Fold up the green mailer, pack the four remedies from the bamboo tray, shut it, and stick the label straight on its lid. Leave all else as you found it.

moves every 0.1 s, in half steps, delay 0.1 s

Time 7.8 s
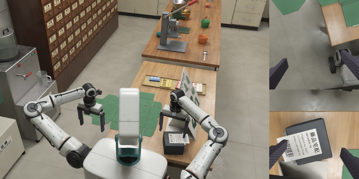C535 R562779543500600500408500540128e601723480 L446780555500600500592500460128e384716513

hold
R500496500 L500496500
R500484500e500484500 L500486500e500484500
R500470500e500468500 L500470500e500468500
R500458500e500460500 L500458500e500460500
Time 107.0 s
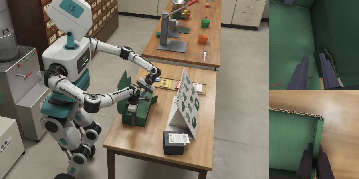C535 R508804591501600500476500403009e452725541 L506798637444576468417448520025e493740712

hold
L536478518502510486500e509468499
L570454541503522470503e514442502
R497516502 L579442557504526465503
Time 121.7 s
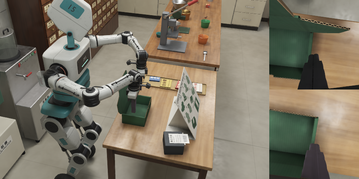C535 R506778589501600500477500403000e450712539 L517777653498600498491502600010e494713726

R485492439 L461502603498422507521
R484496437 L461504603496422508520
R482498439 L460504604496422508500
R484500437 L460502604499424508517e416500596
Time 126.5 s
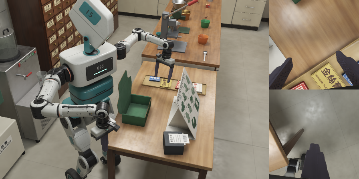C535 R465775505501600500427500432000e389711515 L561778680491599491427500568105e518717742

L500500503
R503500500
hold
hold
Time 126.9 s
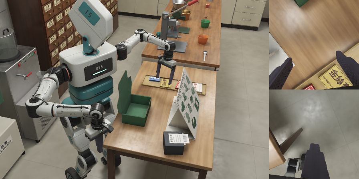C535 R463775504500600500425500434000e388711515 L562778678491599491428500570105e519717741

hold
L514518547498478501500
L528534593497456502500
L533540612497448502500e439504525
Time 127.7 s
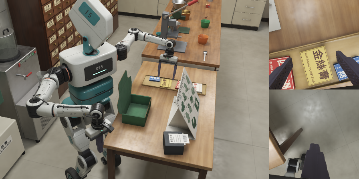C535 R463775504500600500425500434000e388711515 L572789709495598483404500528105e504718746

hold
hold
L500500500502500499500
L500506497502500499492
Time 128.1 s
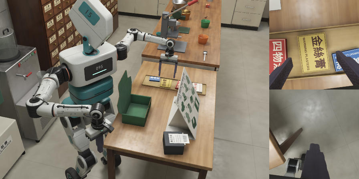C535 R463775504500600500425500434000e388711515 L573791714496598483403500523105e504718746

L497534482
L492560469500502500500
L495558476
L498540494
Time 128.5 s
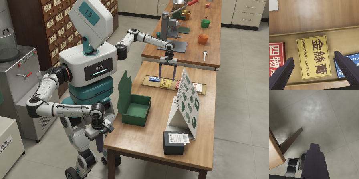C535 R463775504500600500425500434000e388711515 L572800709496598483403500523097e506719746

L500526500
L500516500
L500508500
hold
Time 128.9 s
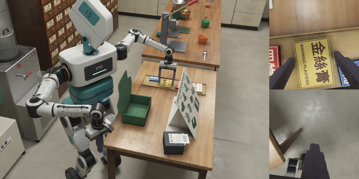C535 R463775504500600500425500434000e388711515 L572805709496598483403500523097e507720746

hold
L500500500500500500460
L500500500500500500460
L500500500500500500460
L500500500500500500460
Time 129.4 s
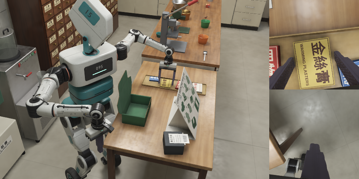C535 R463775504500600500425500434000e388711515 L572805709496598483403500523084e507720746

L500500500500500500490
L500500500500500500490
L500500500500500500490
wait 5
L500486500
L499468498500504500500e494500502
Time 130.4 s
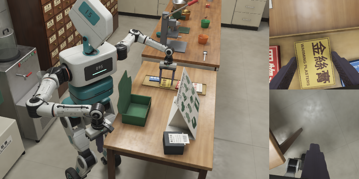C535 R463775504500600500425500434000e388711515 L572805709496598483403500523083e507720746

R500500500 L493436490500522500500e494498502
L485410476500540500500e498492501
L463424450501548502500
L443454423500552503500
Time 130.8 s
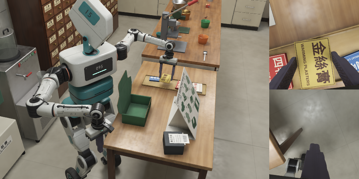C535 R463775504500600500425500434000e388712515 L568788703492599485412500547083e505718746

L433474408500552503500
L430482405498550501500e521502492
L430484405498550501500e533506488
L432486406498550501500e545498484
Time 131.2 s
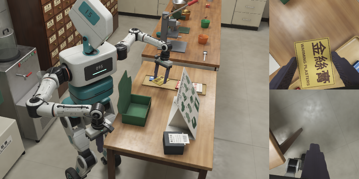C535 R463775504500600500425500434000e388711515 L553783683487599490437500578083e510718745

L430486405500550503500e559500476
L430484405500550503500e574502466
L432484404498550501500e586498452
L432486404497550502500e594496436
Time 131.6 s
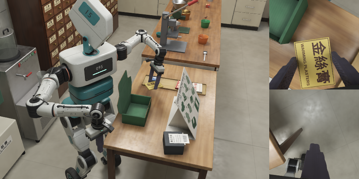C535 R463775504500600500425500434000e388711515 L538780662484599496471499596083e526717736

L432486404497548502500e602496416
L432486404498548501500
L430486405498550501500
L432492406498546501500
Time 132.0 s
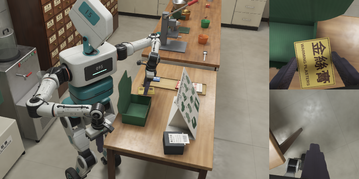C535 R463775505500600500425500434000e388712515 L525778644483599501505499600083e544716721

L441516419498530501500
L454538437500512503500
L474530464
hold
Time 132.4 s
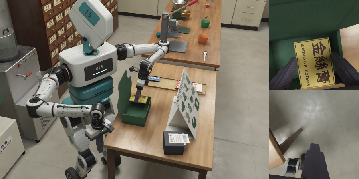C535 R463775504500600500425500434000e388711515 L513782628483598505524499597083e559716693

L500502497497500500500
hold
hold
hold
hold
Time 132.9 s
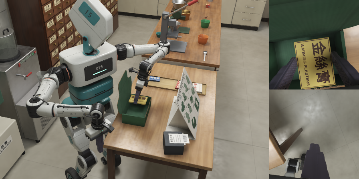C535 R463775504500600500425500434000e388712515 L513782627483599504524500597083e559717691

L500542500
L500584500e500522497
L500596500
L500588500
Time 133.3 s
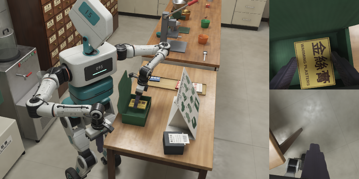C535 R463775504500600500425500434000e388712515 L513794627483598505524499597083e559720690

L500562500
L500530500498500501516
L500510500
hold
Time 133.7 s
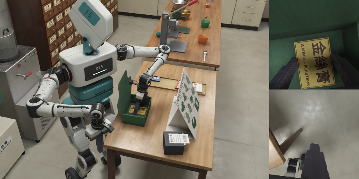C535 R463775504500600500425500434000e388712515 L512806627483598504524500597083e559725689

hold
hold
hold
hold
hold
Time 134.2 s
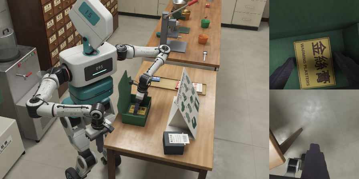C535 R463775504500600500425500434000e388712515 L513806627482598504524500597099e559725690

L500448500
L501396502
L506380508
L516388518502498499500
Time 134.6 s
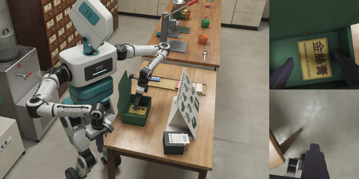C535 R463775504500600500425500434000e388712515 L513788628483598503524501597099e559719693

L537414544502494499500
L559442571501488502500
L571466587501470502500
L577480592501454502500
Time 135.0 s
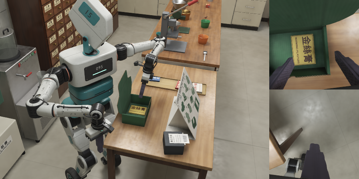C535 R463775505500600500425500434000e388712515 L525774642483599501511501599099e549716714

L581490590503448500500
Re502500499 L584498587503448500500e414512583
L589508584502448499500e426512562
L591518580502446499500e437508546
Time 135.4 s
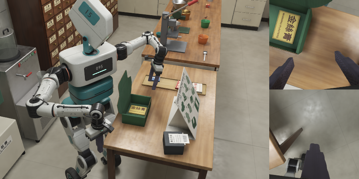C535 R463775505500600500425500434000e388712515 L544773660483598494472501596099e530718734

L593526576502446499500e456504527
L593530573502448499500e470500517
L594530575503448498500e479496513
L596530574503446498500e489498505
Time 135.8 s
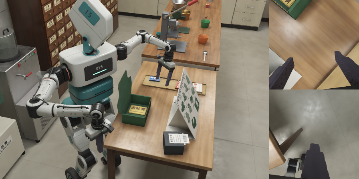C535 R463775504500600500425500434000e388712515 L561778675485598489440500580099e523718739

L595530572502446499500e502500499
L595530572502446499500e511498495
L596530574503448498500e513500491
L596530574503454498500e525502484
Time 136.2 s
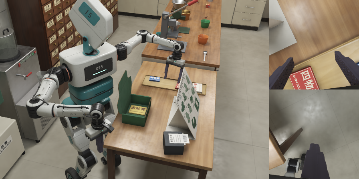C535 R463775504500600500425500434000e388712515 L582785691490598484413499549099e523718739

L595530572500472497500
L588528567
L555516541
L521506515
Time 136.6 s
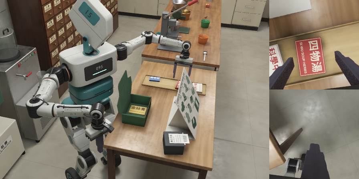C535 R463775504500600500425500434000e388712515 L601791706493598482406499534099e533718732

L502502503503500498500
L501500502
L502504499502500499493
L502530493
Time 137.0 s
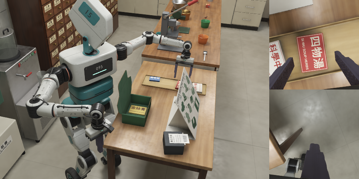C535 R463775504500600500425500434000e388712515 L602791706494598484406500534099e533718732

L503556490
L504558492
L500546497
L500530500
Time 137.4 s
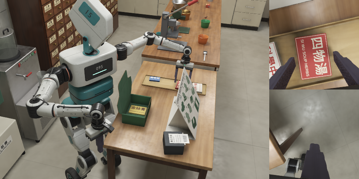C535 R463775504500600500425500434000e388712515 L602803705494598484406499534092e535718730

L500520500
hold
L500502500500498500500
hold
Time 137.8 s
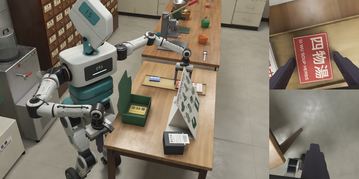C535 R463775504500600500425500434000e388712515 L602805704494598484406500533092e536718729

L500500500500500500460
L500500500500500500460
L500500500500500500460
hold
L500500500500500500460
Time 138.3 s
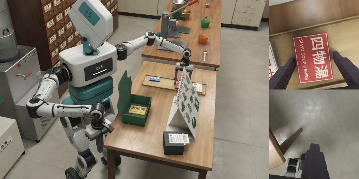C535 R463775504500600500425500434000e388712515 L602805704494598484406500533081e536718729

L500500500500500500490
L500500500500500500490
L500500500500500500490
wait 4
L500486500
L499468498
L491434491
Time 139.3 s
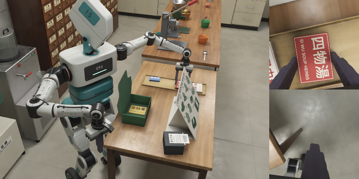C535 R463775504500600500425500434000e388712515 L602803704494598484406500533079e535718730

L477410479
L449424458e464504526
L426454435e460506530
L415476424e463504524
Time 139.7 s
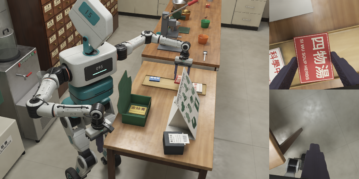C535 R463775504500600500425500434000e388712515 L594787698495599484406501533079e527718736

L409486420e465506520
L408486418
L408488418
L408488418
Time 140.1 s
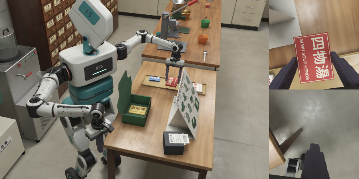C535 R463775505500600500425500434000e388712515 L575784680495599484406501533079e521718740

L408488418498506504500
L408488418498534504500e522504489
L408488418498562501500e543506474
L410486417498574501500
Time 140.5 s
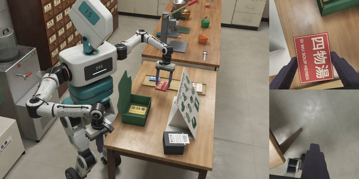C535 R463775505500600500425500434000e388712515 L555781663492599485413500549079e525718737

L408486418500576503500
L409488420500576503500
L409488420500576503500
L408488421500576503500
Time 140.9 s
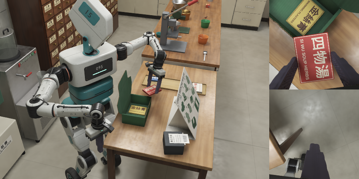C535 R463775504500600500425500434000e388712515 L535778645485599493455500589079e543716721

L412492423497576502500e579488378
L423518432497576502500e562492375
L439540448500570503500e546500387
L466532470500542503500
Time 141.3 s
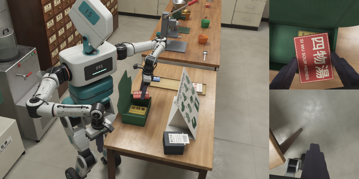C535 R463775504500600500425500434000e388712515 L517780629483599503512499599079e558715694

L490510490498514501500
hold
hold
hold
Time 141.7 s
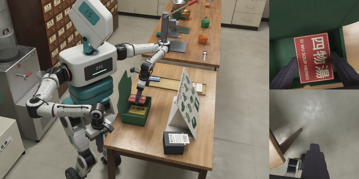C535 R463775505500600500425500434000e388712515 L514782627483598504524500597079e559715692

hold
L500538500
L500576500
L500588500
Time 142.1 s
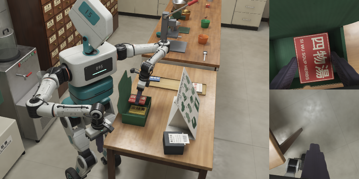C535 R463775504500600500425500434000e388712515 L514788627483598505524499597079e559719691

L500580500
L500554500
L500528500499500498515
L500510500
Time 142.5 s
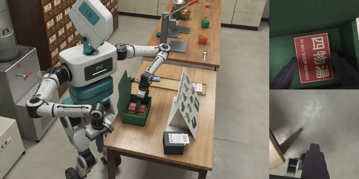C535 R463775504500600500425500434000e388712515 L514803627483598505524500597079e559723690

L500502500
hold
hold
hold
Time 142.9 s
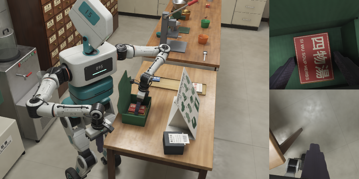C535 R463775504500600500425500434000e388712515 L514804627483598504524500597094e559724690

L500470500
L500440500
L500430500
L501430502e500470507
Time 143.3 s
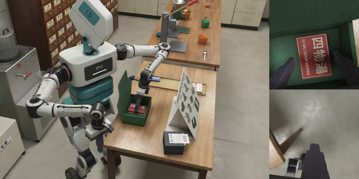C535 R463775504500600500425500434000e388712515 L514793627483599504524500597094e559720691

L506432505e499470513
Re500502500 L513436511e494476519
L523446521
L535458531
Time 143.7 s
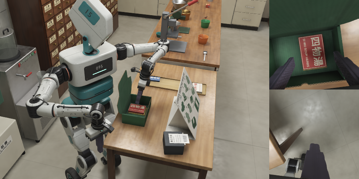C535 R463775504500600500425500434000e388712515 L517779629484599504524500597094e557715696

L544474540
L550486545500498500500
L551494547500490500500
L551496547500478500500
